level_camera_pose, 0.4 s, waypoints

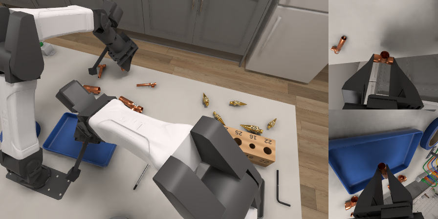R -237 519 225, -45 83 33, -88 -47 -3, 14. L -162 541 565, 39 89 25, -59 3 81, 38. Camera 579, 0 84 55, 100 0 0
R441630306455583533412453497014 L459635391539589525441503581038

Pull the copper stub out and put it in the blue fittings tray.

R441631306455583533412453496004 L460636392539588526442501582027
